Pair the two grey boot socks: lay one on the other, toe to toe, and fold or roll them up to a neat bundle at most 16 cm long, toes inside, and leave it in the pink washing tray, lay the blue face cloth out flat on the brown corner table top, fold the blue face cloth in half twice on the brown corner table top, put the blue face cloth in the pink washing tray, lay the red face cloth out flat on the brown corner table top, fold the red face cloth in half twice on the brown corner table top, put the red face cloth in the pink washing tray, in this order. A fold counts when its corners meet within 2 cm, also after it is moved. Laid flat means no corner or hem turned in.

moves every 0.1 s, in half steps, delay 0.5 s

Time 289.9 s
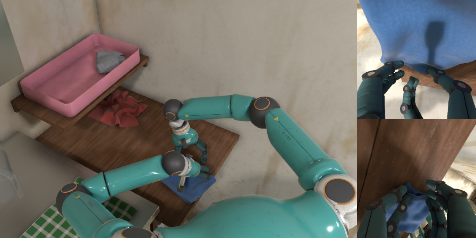C543 R521751464533594489594467498040t500471646i512528647m488528646e567673443 L522751451536578552410513542049t500533645i512466647m488467647e433709389

hold
Rt500498501 Lt500506500i500497500m500497500
R504508500 L504508500t500509500i500494500m500495500
L506508499498500501500t500510500
L505508497499500503500t500509500i500496500
R504510500 L504508498499500503500t500508500i500499500
Rt500497501 L502506499
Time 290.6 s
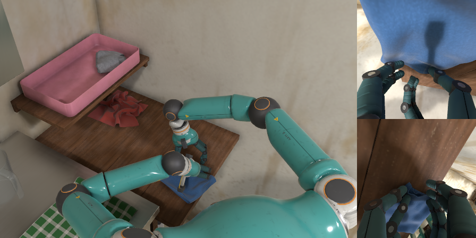C543 R520751464533594489594467498039t500472645i512528647m488528646e566674443 L522751451536578552410513542049t500534646i512467647m488467647e433709389

Rt500497502 Lt500506501
Lt500505501i500499500
hold
Lt500504501
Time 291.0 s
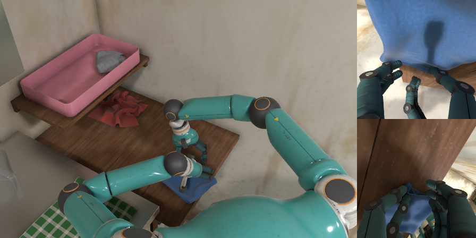C543 R520751464533594489594467498039t500472645i512528647m488528646e567674443 L523752451535578552410511543060t500540645i512462647m488462647e434709390

Rt500496501 Li500498500
L499500503500500500500t500503501
R504510500 L499500503501498506500t500503500
Rt500495501 L497500504505498513500i500500499
L501496502508500519500t500496499i500504500m500503500
R504508500 L504494500509500520500t500490498i500507499m500506499
L509494495508500519500t500485498i500511499m500510499
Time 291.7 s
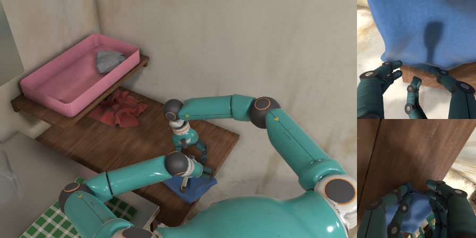C543 R520751464532594489594467498039t500472646i512528647m488528646e567673443 L524751450534578552410511543061t500541646i512463647m488462647e435709390

L509496495509500516500
L508498498506500511500t500504501i500496501m500495501
Rt500495501 Lt500509501i500491501
L502500499t500509501
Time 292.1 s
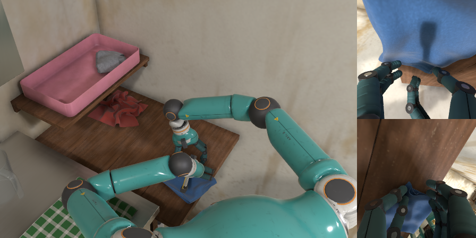C543 R520751464533594489594467498039t500472645i512528647m488528646e567674443 L523751451527579555409502542063t500542646i512462646m488463647e437708393

Li500494500m500496500
Rt500495502 Li500496500
hold
hold
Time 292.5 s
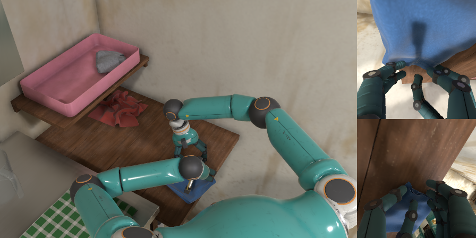C543 R520751464533594489594467498040t500471645i512528647m488528646e567673443 L525750450518578560410489542047t500532645i512468646m488468646e442708397

Li500498501
hold
Li500499501
hold
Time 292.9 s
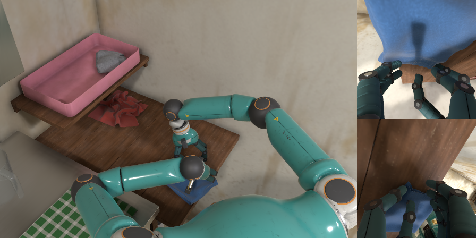C543 R520751464533594489594467498040t500471646i512528647m488528646e567673443 L525749450518578559410489542060t500539645i512461646m488462647e442708397

Rt500495501 L501504502
hold
Li500500499
hold
hold
Rt500495501
Li500500501
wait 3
L498494501
Rt500495501 L497486499
R504510498 L500484500
L502486499
Rt500495501 Li500501500
L500498500
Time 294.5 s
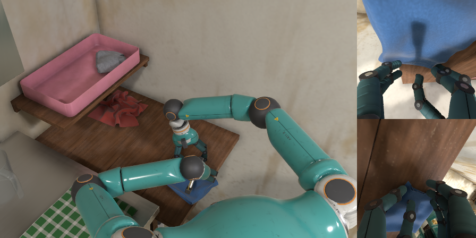C543 R520751464533594489594467498040t500471645i512528647m488528646e567673443 L525750450518579559410489542060t500539645i512462647m488462647e442707396

hold
hold
R501490502
R497478504
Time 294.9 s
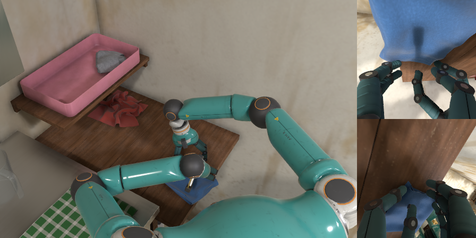C543 R520751464533594489594467498040t500471645i512528647m488528646e567673443 L525747449518579559410489542060t500539645i512461647m488462647e442706397

R482476509t500499500
R471482513t500503499
R471486513
R479490511t500503500
R489496506
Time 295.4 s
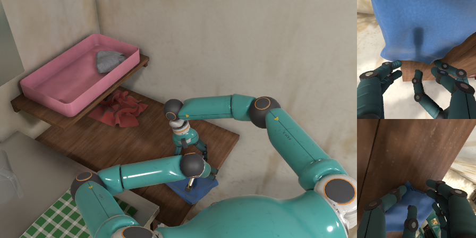C543 R521750464533594489594466498042t500469646i512528647m488528646e567673443 L525746449518579559410489542059t500539645i512462647m488462647e442706397

Rt500501500
hold
hold
hold
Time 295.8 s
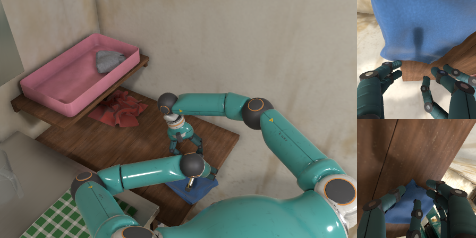C543 R516745466534593489594466498042t500469645i512528647m488528646e560673440 L525746449518578559410489542059t500539645i512462647m488462647e442706397

hold
hold
R500502500
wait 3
R506498494501504506500t500495500i500505500m500505500 L499496485496498509500t500499500i500501500m500501500
R514492488504508512500 L496494468490498519500t500495499i500504499m500504499
R522486481507512517500 L498490454486498528500t500497501i500504500m500503500
R526486477508514523500 L496490446482496535500t500496500i500503500m500503500
R531488472510516527500 L494490442481496537500t500491499i500508499m500508499
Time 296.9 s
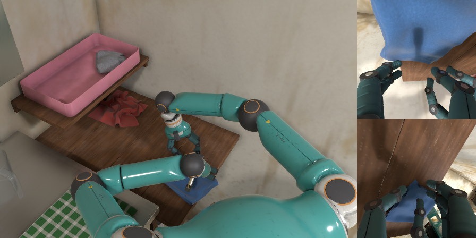C543 R514745467534593489594466498040t500471645i512528647m488528646e558673439 L525746449518578559410489542059t500539645i512462647m488462647e442706397

R533492469509518529500 L495492444482498535500t500498500i500502500m500502500e553462535
R536498465510520531500 L497496456485498526500t500501500e543460529
R537506464511522533500 L497502470488498520500e533472519
R536512462512522535500 L497508477492498515500e525482514
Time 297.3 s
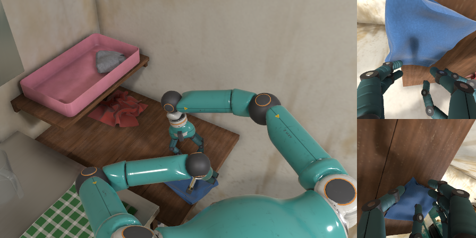C543 R517744465526596490596474492048t500467645i512532647m488532646e568669443 L524745443507584554411480542054t500536645i512465646m488464646e446703401

R536512462512522535500 L499508480493498513500i500499500e522484511
R537512464511522533500 L498508483494498510500e519484510
R534512466510520531500 L499506485494498510500e516484509
R529512469508516528500 L500506487495500507500e515486508
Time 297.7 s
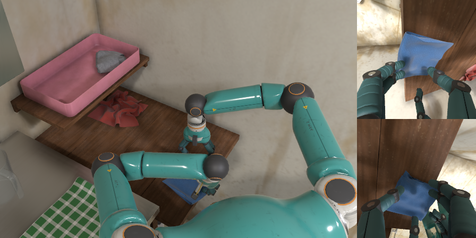C543 R524742457499600498597500475050t500466645i512532647m488533646e598663447 L522744430483589543418463544048t500533645i512468647m488468646e458695409

R523508476508514523500 L499504489497500506500e513484507
R519508481505512518500 L499506489497498506500e512484505
R515506485503510514500 L499504494e511484503
R507502492 L500502496499500503500
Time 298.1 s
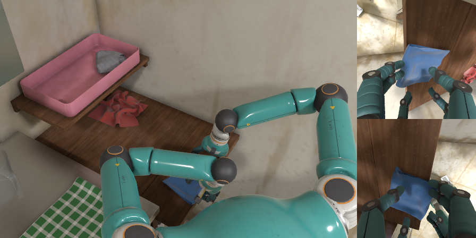C543 R531744451477597508589524462050t500466645i512532647m488533646e614663445 L521745426475589539421458545049t500534645i512467647m488467646e461692410

R504504498501502502500 L499502498498500501500
hold
R500500500
R500502500i500499499 L500502500
